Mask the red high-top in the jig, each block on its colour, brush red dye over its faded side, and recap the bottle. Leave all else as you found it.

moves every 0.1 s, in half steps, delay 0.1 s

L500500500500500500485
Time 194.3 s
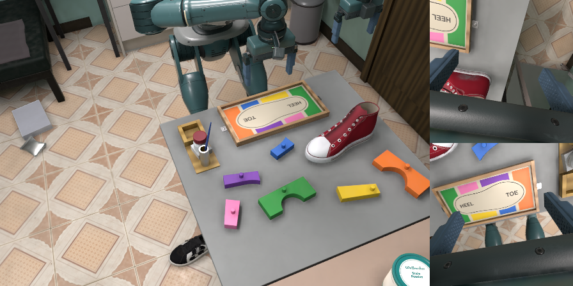C551 R528670443500600500405500467110e455625455 L595673490500600499594500533110e627629558

R489500499500504500500 L498504490500506500500
R474500494500510500500 L496508476500514500500
R447500487500526500500 L494514454500530500500
R420500479500544500500 L491522434500550500500
R401500476500556500500 L488528419500562500500
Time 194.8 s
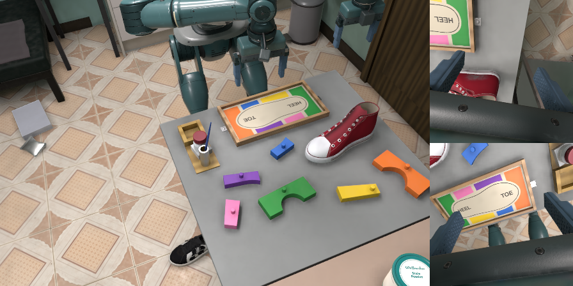C551 R522670442500600500403500477110e449625455 L595675485500600500598500521095e626629553

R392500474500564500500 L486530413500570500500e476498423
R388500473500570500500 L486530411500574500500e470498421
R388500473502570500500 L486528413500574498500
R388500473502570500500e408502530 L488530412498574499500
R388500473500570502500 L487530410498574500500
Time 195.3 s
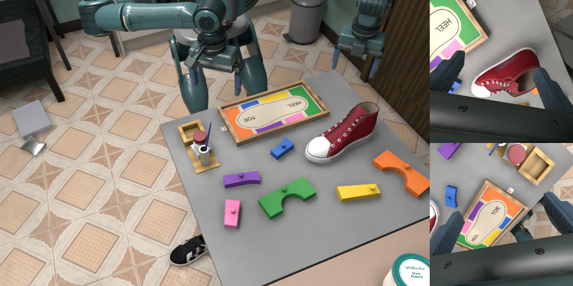C551 R490670434501600500410501543110e422626458 L591683459500600501587500451095e619629531

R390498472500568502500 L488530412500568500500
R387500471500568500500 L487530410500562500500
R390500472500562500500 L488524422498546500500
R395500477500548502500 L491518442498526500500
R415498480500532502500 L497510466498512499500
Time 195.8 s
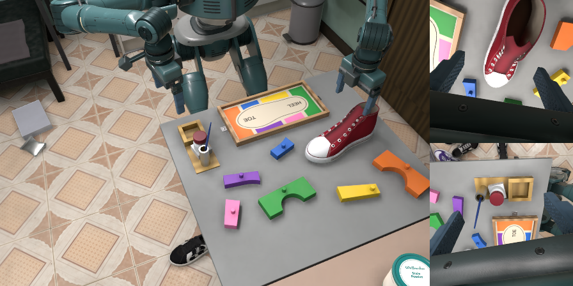C551 R460670426501600500451500587110e401629467 L588690437499600500550501413095e606635511

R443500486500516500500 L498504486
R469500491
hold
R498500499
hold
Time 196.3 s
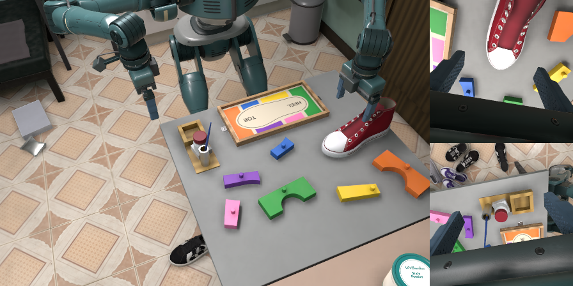C551 R448670424500600500461500592110e394633472 L587691434500600500547500412095e603637508

hold
L502500501
L516500504e506494507
L531500509e511492510
L551498516
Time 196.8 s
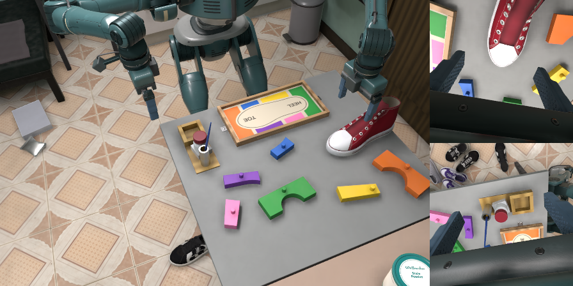C551 R448670424500600500461500592110e394632472 L590691435500600500547500412095e603636508

L566500523
L559500520
L541502514502500500500
L518500508
hold
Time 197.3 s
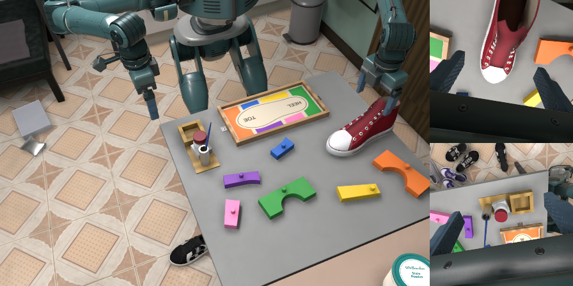C551 R449670424500600500461500592110e394632472 L602691439500600500547500412095e609637514

hold
hold
L502516500500500500476
L504536499
L504558501
L504570501e504528499
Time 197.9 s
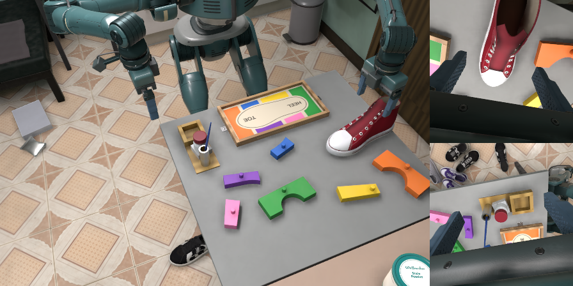C551 R448670424500600500461500592110e394632472 L603694439500600500547500412091e609638514

L504570501e501524498
L502560500499502502500
L500542500
L500524500500500500500
L500510500
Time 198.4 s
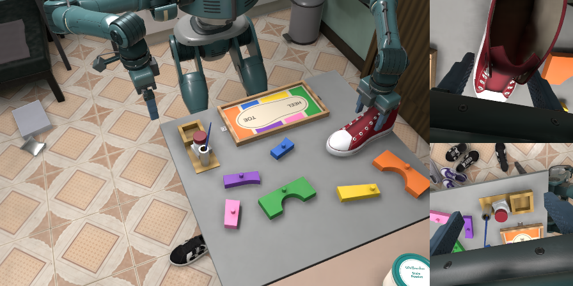C551 R448670424500600500461500592110e394632472 L604711439499600500546500411071e610645513

hold
hold
L500500500500500500460
L500498500500500500460
L500498500500500500460
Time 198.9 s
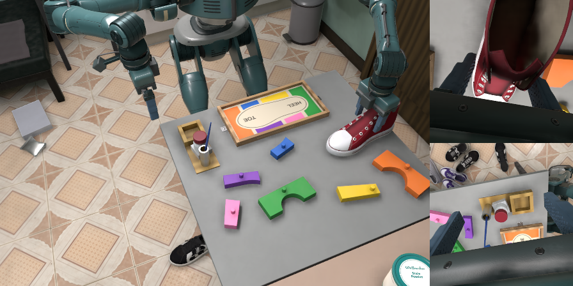C551 R448670424500600500461500592110e394632472 L604713439500600500547500412063e610646513

L500500500500500500460
L500502500500500500490
L500504500500500500490
L500504500500500500490
L500504500500500500490
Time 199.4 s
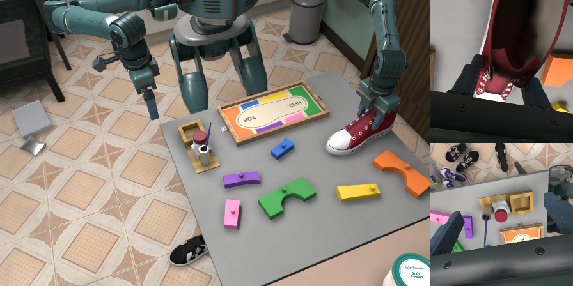C551 R448670424500600500461500592110e394632472 L604712439499600500547501412050e610646513

L500502500500500500490
L498496500
L497486503
L482470509
L461454516498502499500
L431454528498504500500
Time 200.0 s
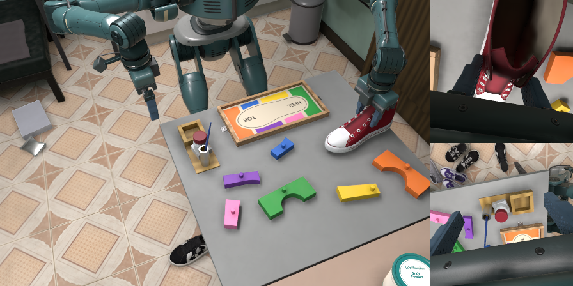C551 R449670423500600500461500592110e394632472 L602709441500600501547501412050e611645514

L409464540500504500500e508468516
Re500494502 L396476547500504500500
L391484549500506500500
L391490549500506502500
L391494549500506502500
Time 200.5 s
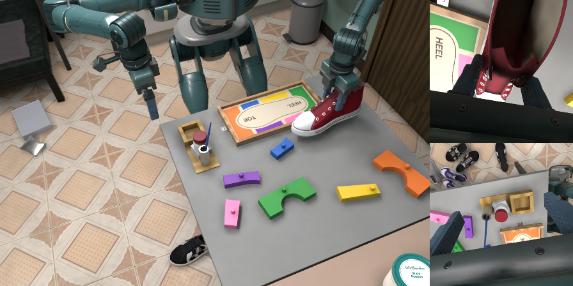C551 R449670424500600500461500592110e394632472 L579703451501600500543500410050e612638517

L389494549500506500500
L388494547500506500500e473484474
L396498545e468482471
L411504541500504502500
L433510529
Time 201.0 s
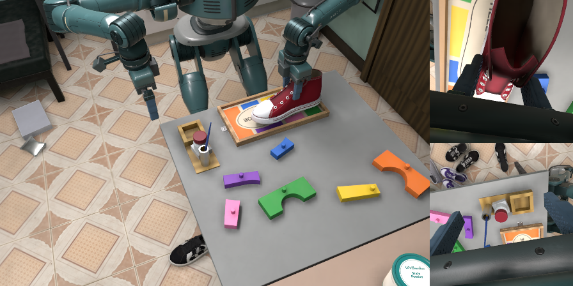C551 R448670424500600500461500592110e394632472 L547703465501600500539500408050e606635511

L461514516
L484514508500500500500
L497510503
hold
hold
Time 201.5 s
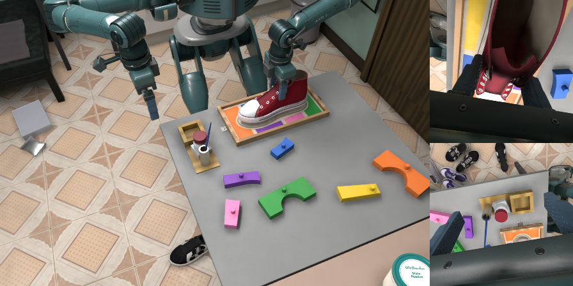C551 R449670424500600500461500592110e394632472 L540707469500600500538500407050e602636507

hold
L498500500
L498506500
L499512502
L498514500
L498508500
